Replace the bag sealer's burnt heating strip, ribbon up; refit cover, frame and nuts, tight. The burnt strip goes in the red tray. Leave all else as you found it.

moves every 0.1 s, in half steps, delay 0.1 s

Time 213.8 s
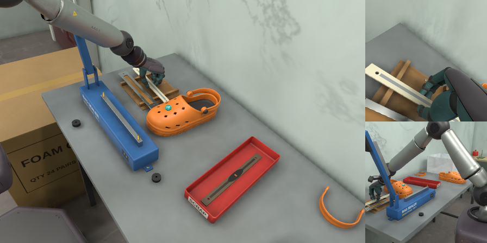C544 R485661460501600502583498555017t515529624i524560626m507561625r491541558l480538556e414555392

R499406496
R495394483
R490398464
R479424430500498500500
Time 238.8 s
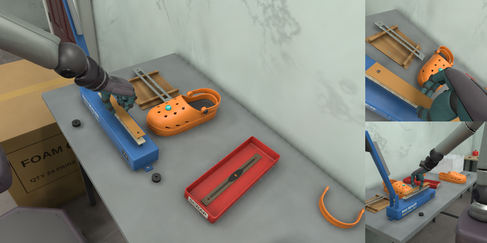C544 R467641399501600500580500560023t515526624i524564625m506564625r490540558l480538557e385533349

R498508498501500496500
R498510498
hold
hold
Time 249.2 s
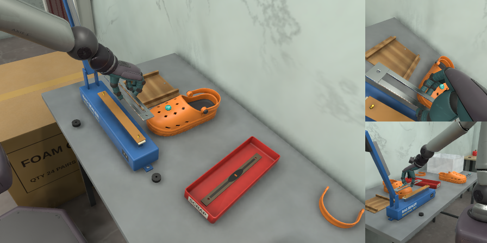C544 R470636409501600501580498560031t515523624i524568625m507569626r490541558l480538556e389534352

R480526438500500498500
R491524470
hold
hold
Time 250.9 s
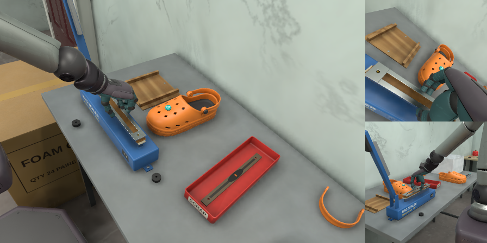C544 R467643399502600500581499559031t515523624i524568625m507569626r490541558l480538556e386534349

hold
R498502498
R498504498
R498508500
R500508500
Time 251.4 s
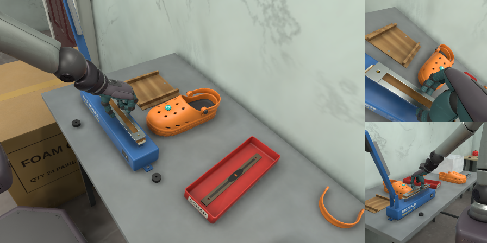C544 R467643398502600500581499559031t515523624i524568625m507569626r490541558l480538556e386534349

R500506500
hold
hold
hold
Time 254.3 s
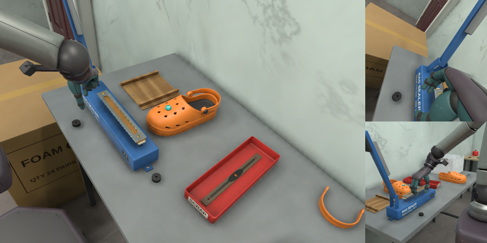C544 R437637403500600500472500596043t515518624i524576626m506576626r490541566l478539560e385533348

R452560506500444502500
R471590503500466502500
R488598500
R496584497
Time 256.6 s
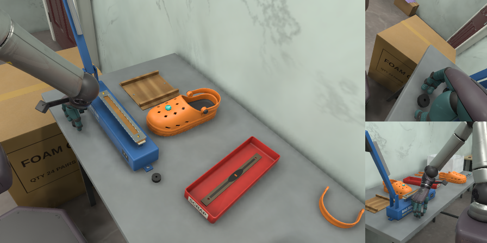C544 R429664404501600499440501580041t515519624i524575626m506575626r490541566l478539560e413542346

Rt500504500i500494500m500495500
Rt500504500i500494500m500495500
Rt500504500i500494500m500495500
Rt500504500i500494500m500495500
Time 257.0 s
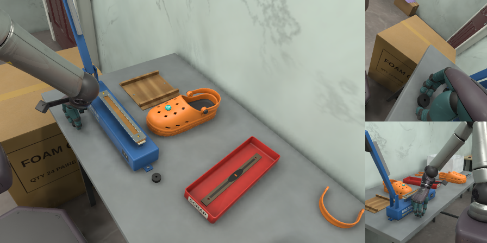C544 R429664404501600499440501580027t515524624i524567626m506567625r490541566l478539560e413542346

Rt500504500i500494500m500495500
Rt499500500i500494500m501500500
Rt500505499i499498499m500498499
Rt501514497i498495498m500495498r500500498l501501498
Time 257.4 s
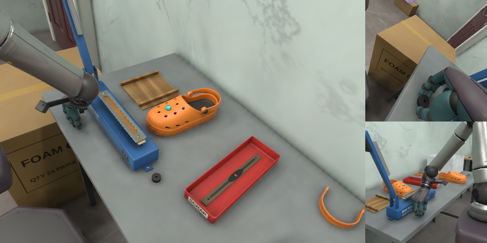C544 R429664404501600499440501580022t515525625i525560626m506564626r490541566l478539560e413542346

Rt502520494i498494497m499492497r500500497
R500490498t502515496m500494498l501501497
R500470498500498500500t502515496i499492498m500492497r500500497
R500440498500496500500t501514496r500500497l500500498
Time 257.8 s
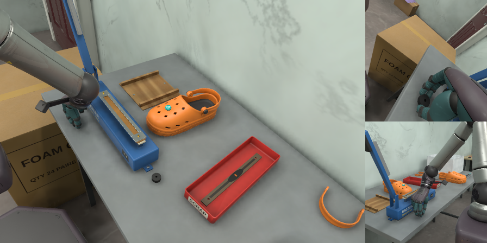C544 R429664404501600499439501580019t516529624i524561625m506564626r490541563l479540557e413542346

R498406500500494500500t501515496i499491497m500491496l500500498
R498382500500492500500r499500497l500500498
R500368500500490500500t501517495i498491497m499490496l500501498
R516380513500488500500t501519494i498491497r500501497l500501498
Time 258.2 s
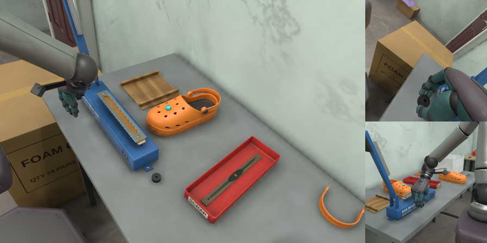C544 R429648404501600500437501577018t516528624i524560625m507563625r490541560l479540554e401537346

R547404534500488500500t501521494i498490497m499489496l500501498
R576438557500486502500r500501498l500501498
R596470571498486500500
R592490568498488500500r499501499
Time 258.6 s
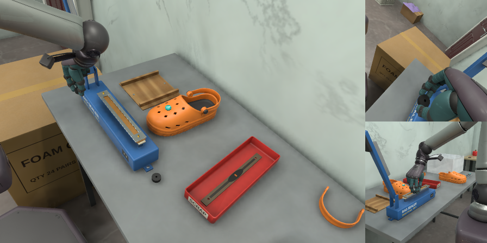C544 R437632411501600499431501572018t516528624i524560626m506563625r490542557l478541552e396536347

R576498557500490500500
R551500537502494502500
R525500518
hold
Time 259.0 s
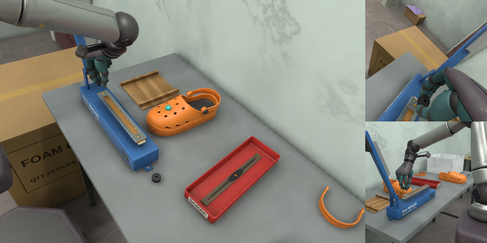C544 R449632419500600499427501568018t515528624i524560626m506563625r490542556l478542551e414542350

R500498500502500498500
hold
hold
R498514498
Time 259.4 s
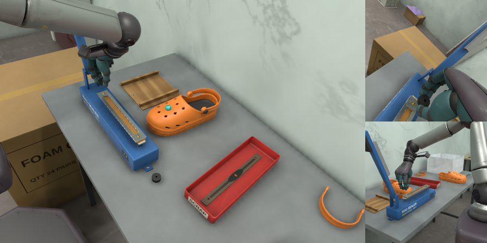C544 R450632420500600500427500568018t515528624i524560626m506563625r490542556l478542551e415543350

R497530495
R495542495
R495542495
R496534497
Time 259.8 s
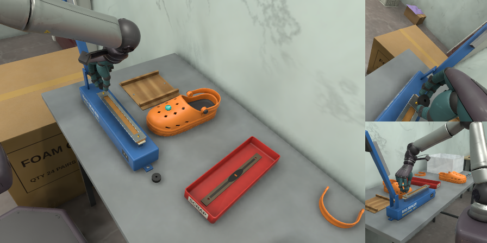C544 R450637420500600500427500568018t515528624i524560626m506563625r490542556l478542551e416543350

R498522498
R498512498
hold
hold
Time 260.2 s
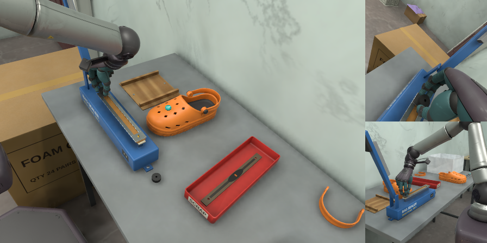C544 R449641420500600500427500568018t515529624i524560626m506563625r490542556l478542551e419544350

R498502498500512500500
R498502500500528500500
R498500500500552500500
R500500500500570500500
R500500500500580500500
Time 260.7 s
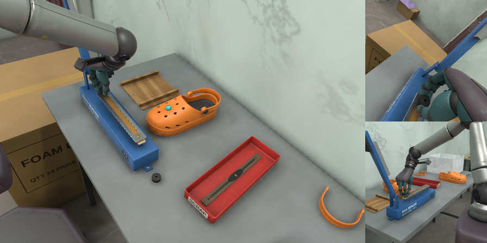C544 R449641420500600500436500577018t515529624i524560625m506563625r490542556l478542551e416543349

R500502500500586500500
R500502500500588500500
R500500498500588500500
R500500498500588500500
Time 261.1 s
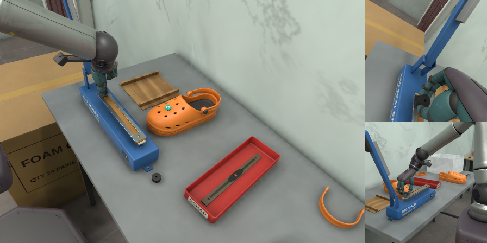C544 R449641420500600500479500598018t515529624i524560625m506563625r490542556l478542551e404538349

R500502498500588500500
R500502498500588500500
R500502498500586500500
R501502496500574498500
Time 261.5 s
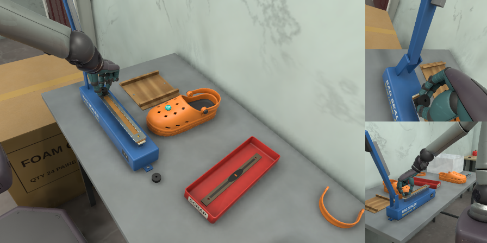C544 R449641421500600499529501596018t515529624i524560626m506563625r490542556l478542551e391534350

R501502496500560498500
R501502496500552498500
R501502496500546500500
R499502496500544500500
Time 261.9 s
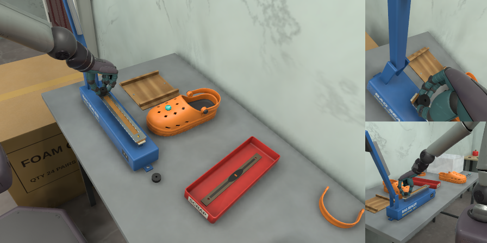C544 R450641421500600499563500577018t515529624i524560626m506563626r490542556l478542551e383533352

R501500496500538500500
R501494496
R501492496500512500500
hold
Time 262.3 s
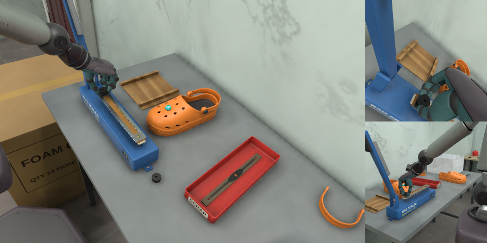C544 R450641421500600500579500562018t515529624i524560626m506563626r490542556l478542551e381533353

hold
Rt501517495i498491497m500490496r500501499
Rt500507498i499496499m500496498
Rt500499500i500501500m500501500r500499500
Rt500497500i500503500m500503500r500499500
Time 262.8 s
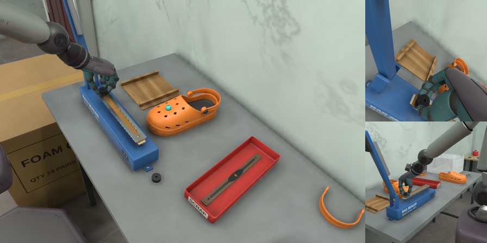C544 R450640421500600500580500560019t515529624i524561626m506564626r490543556l478542551e380533353

Rt500495500i500504500m500504500
Rt500489500i500513499m500510499r500499502l501498502
R498498498t500493500i499513499m500508500r500499506l500499503
Ri499507500m500504500r500499505l500498506
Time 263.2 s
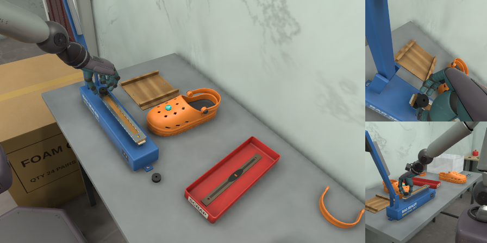C544 R450640420500600500580500560036t515521625i525571626m506572626r490541557l478541552e380533353

Rt500501500i499501500
Rt500501500r500500502l500500503
R500498498i500499500r500500502l501500502
R508492491r500500502
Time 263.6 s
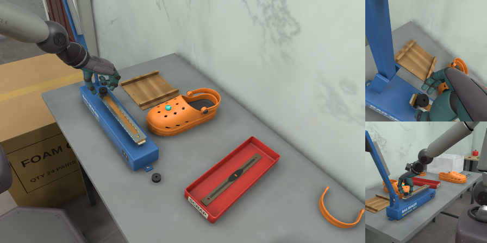C544 R450640420500600500580500560039t515520625i523574625m506574626r490540562l478540558e380533353

R516482478r500500502
R536482453r500500502l500500501
R555486426r500500502
R570494406
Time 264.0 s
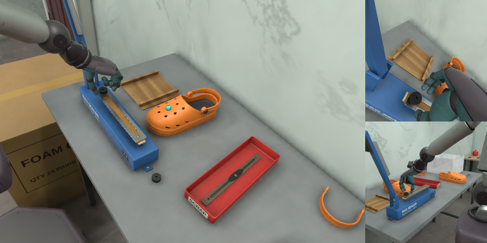C544 R453638416500600500580500560039t515520625i524574626m506574626r490540565l478539559e379533352

R578498395
R579500393
R581500392
R579498393
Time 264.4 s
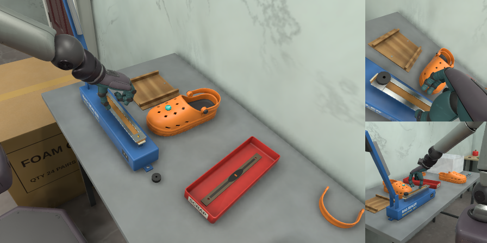C544 R466637399500600500580500560039t515520625i524574626m506574626r490540566l478539559e381533351

R579498391e545504508
R579498391e552506505
R580500394e559510502
R580500394
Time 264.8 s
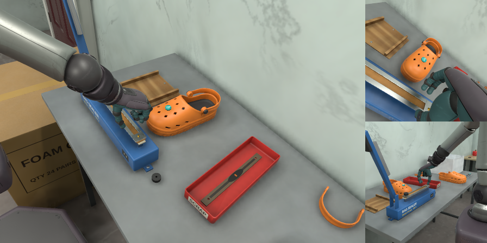C544 R479637381500600500580500560039t515520625i524574626m506574626r490540566l478539559e388534352

R579502393
R574514399
R566532408
R548564433
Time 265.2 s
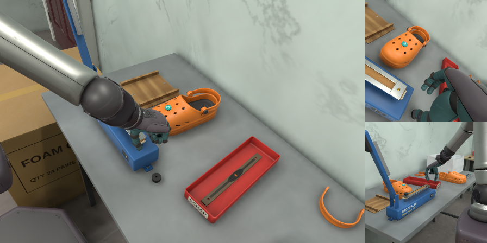C544 R493638364500600500580500560039t515520625i524574626m506574626r490540566l478539559e399536350

R527592462
R508596487
R498580498
R496548499
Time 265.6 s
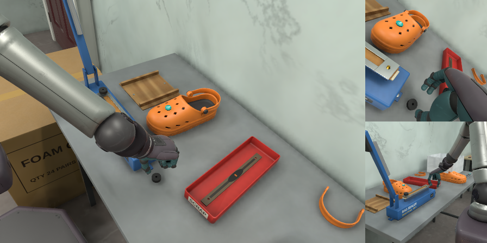C544 R498651357499600500580500561039t515520625i524574626m506574626r490540566l478539559e412541346

R496524499
hold
hold
hold
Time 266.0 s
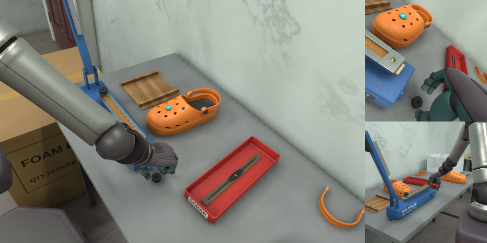C544 R498657357500600500580500560039t515520625i524574626m506574626r490540566l478539559e416543345

hold
hold
hold
R498498502
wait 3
R498514500
R498528500
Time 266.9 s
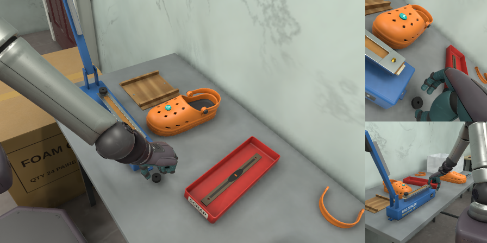C544 R497657357500600500580500560039t515520625i524574626m506574626r490540566l478539559e416543345

R498540500
R498536500
R498524500
R498512500
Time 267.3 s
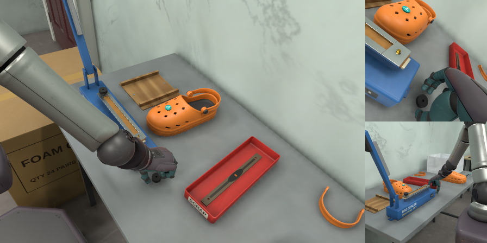C544 R497663357500600500580500560039t515520625i524574626m506574626r490540566l478539559e419545343

hold
hold
hold
Rt500506500i500494500m500494500
hold
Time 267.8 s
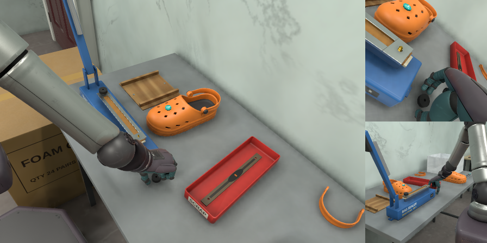C544 R497664357500600500580500560039t515520625i524574626m506574626r490540566l478539559e420546342

Rt500505500i500494500m500494500
Rt500505500i500494500m500494500
Rt500505500i500494500m500494500
Rt500505500i500494500m500494500
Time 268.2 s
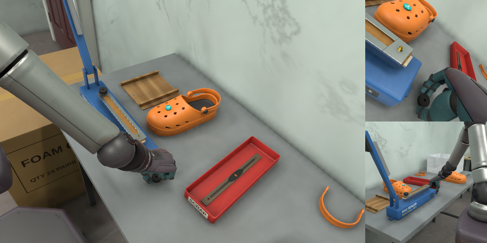C544 R497664357500600500580500560023t515527625i524565626m506565626r490540566l478539559e420546342

Rt500500499i500494500m500499499
Rt500506498i500497499m500496498
Rt501514496i499495498m500494497r500500498l501500498
Rt502521495i498493497m500491497r500500497
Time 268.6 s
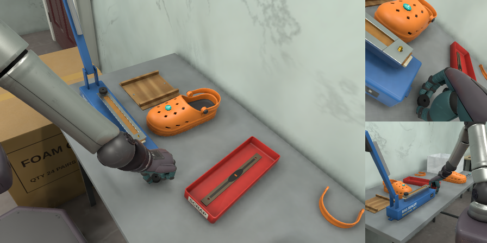C544 R497664357500600500580500560020t515527624i524562626m506563626r490540566l478539559e420546342

R498496500500498500500t502516496i499494498m500493497l501500497
R498482500500488500500t501514496i499493498m500492497r500500497
R500462500500474500500r500500497l501500498
R500434500500456500500l501500498
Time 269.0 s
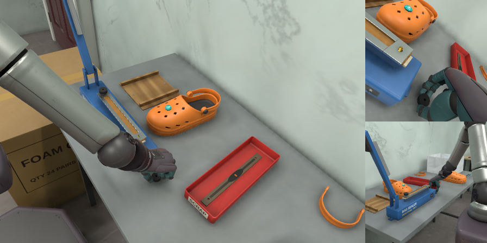C544 R497663357500600500578500563019t515529624i524562626m506563626r490540562l479539556e420546342

R500412500500440500500r500500497l500500498
R498398500500432500500
R496396499500426500500t502517495i498491497m499491496r500501497l500500498
R494400501500426500500t502519494m499490496l500501498
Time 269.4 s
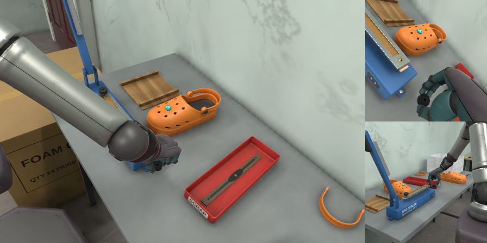C544 R498649358500600500552500585019t515529624i524562626m506563626r490540559l479539554e417544342

R491410507500426500500t502520494i498490497r500501498
R485430516500426502500l500501499
R477452529500426502500r500501499l500501499
R469472539502424502500i498490496
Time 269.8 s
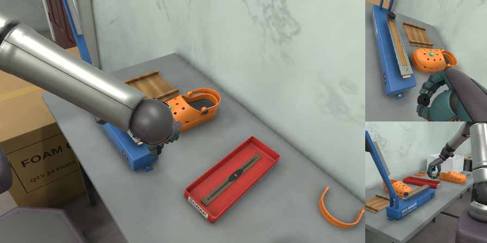C544 R497636358501600499517501599018t515529624i524562626m505563625r490541557l478540552e417544341

R464486545502424500500
R462494548502426500500r499501499l500501499e525512518
R459498550500426500500e523512522
R459498552498426500500
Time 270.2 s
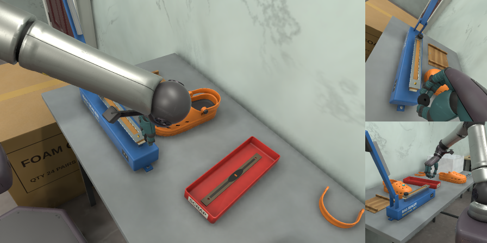C544 R491632367500600500467500594018t515529624i523562625m505563625r490542556l478542551e421547342

R459498552496428499500
R465498543498440500500
R474500532502454502500
R483500517502472502500
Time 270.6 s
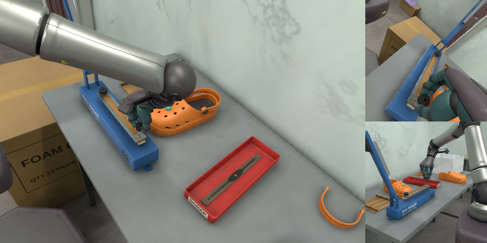C544 R484632375501600499433502574018t515529624i523562625m505563625r490542556l478542551e424548346

hold
hold
R498498500
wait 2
R498516498t501520493r500501500
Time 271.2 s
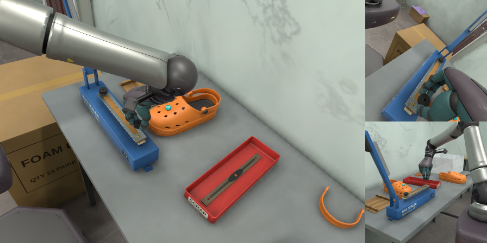C544 R483632377500600499427500568018t515529624i523562625m505563625r490542556l478542551e425549347

R498532498
R496544497
R498542498
R496534497
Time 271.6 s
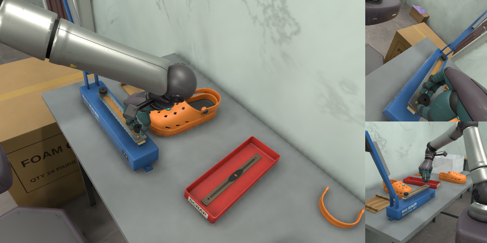C544 R483637376500600500427500568018t515530624i523562625m505563625r490543556l478542551e427550347

R498524498
hold
hold
R498502500
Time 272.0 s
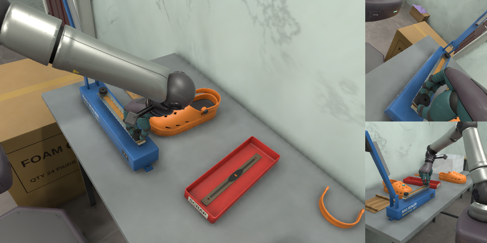C544 R483641376500600500427500568018t515529624i523562625m505563625r490543556l478542551e428551347

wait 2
R498502500500512500500
R498502500500528500500
R498502500500552500500
R498502500500570500500
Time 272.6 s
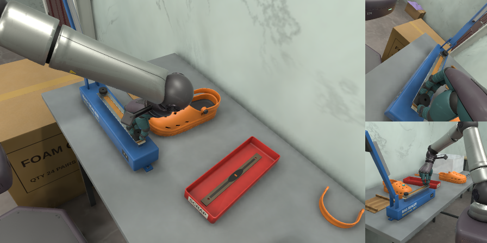C544 R483641376500600500433500574018t514529624i523562625m505563625r490543556l478542551e428550347

R498500500500580498500
R498502500500586498500
R498502500500588498500
R498502500500588500500
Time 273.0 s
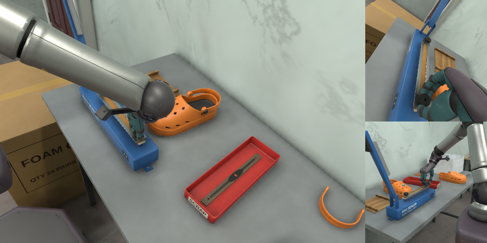C544 R483641376500600500473500596018t514529624i523562625m505563625r490543556l478542551e420546345

R498500500502588500500
R500500500500588500500
R498500500500588500500
R498502500500588500500
